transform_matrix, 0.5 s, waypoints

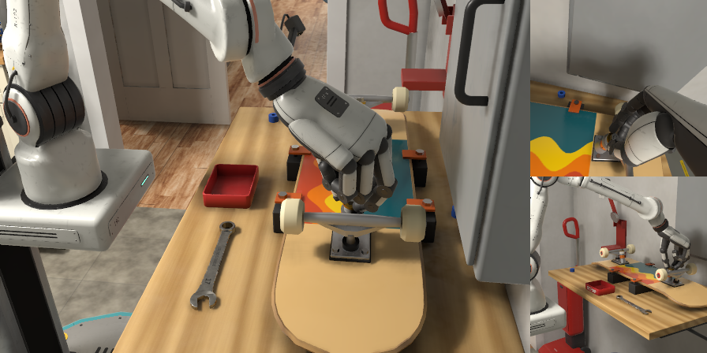R 640 -197 141, 5 19 -98, 93 -36 -2, 13, tips 21 50 177, 33 84 178, 9 85 179, -14 57 94, -31 55 85. Base. Camera 647 -902 573, -16 85 -50, 99 16 -4
matrix: 0.354 0.934 0.051 0.640 0.914 -0.357 0.191 -0.197 0.197 -0.021 -0.980 0.141; gripper: 0.013; thumb: 0.021 0.050 0.177; index: 0.033 0.084 0.178; middle: 0.009 0.085 0.179; ring: -0.014 0.057 0.094; little: -0.031 0.055 0.085
base: 0.000 0.000 0.000

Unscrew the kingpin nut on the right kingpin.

gripper: 0.000; thumb: 0.024 0.074 0.168; index: 0.031 0.073 0.174; middle: 0.008 0.071 0.173; ring: -0.014 0.057 0.089; little: -0.030 0.056 0.081
